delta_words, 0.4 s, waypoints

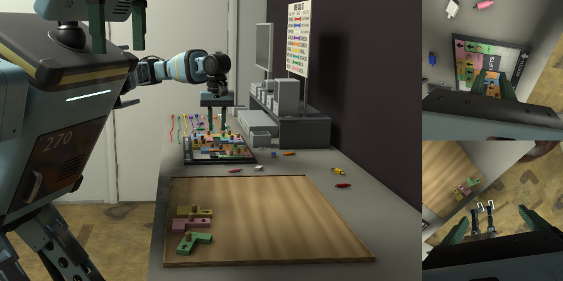R -150 29 770, 0 100 0, -36 0 -93, 110. L 21 328 1499, 0 100 0, -100 0 0, 30. Base. Camera 444, 0 24 97, 100 0 0

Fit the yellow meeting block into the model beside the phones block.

R right 0 L right 35 down 1 near 139 cw 3 B500500500
